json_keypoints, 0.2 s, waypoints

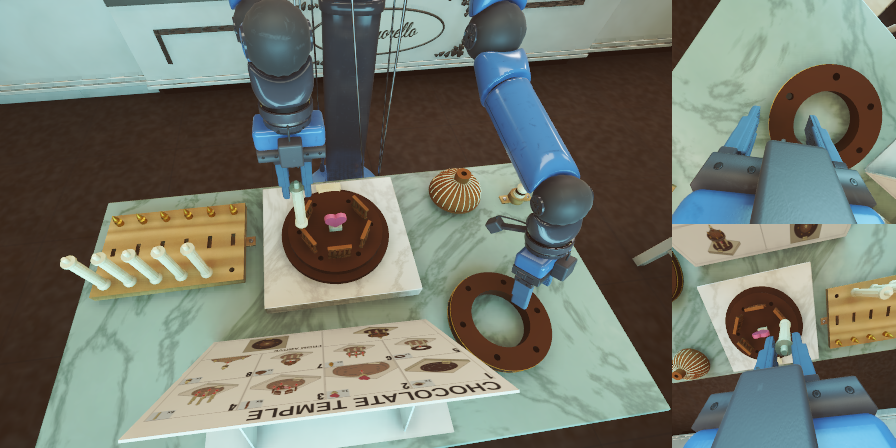R 519 -81 223, 14 1 -99, 17 -99 1, 24. L 605 371 39, 26 22 -94, 64 -77 0, 66. Base. Camera 846 -6 635, -53 -2 -85, -4 100 1
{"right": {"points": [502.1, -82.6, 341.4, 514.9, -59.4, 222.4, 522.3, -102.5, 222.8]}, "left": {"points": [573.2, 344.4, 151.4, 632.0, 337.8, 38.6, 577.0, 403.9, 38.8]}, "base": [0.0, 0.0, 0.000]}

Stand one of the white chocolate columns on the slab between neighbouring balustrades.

{"right": {"points": [484.7, -30.7, 348.1, 497.7, -9.1, 229.2, 504.3, -47.7, 229.4]}, "left": {"points": [573.1, 344.5, 151.4, 632.0, 337.8, 38.6, 577.0, 403.9, 38.7]}, "base": [-0.1, -0.1, 0.000]}
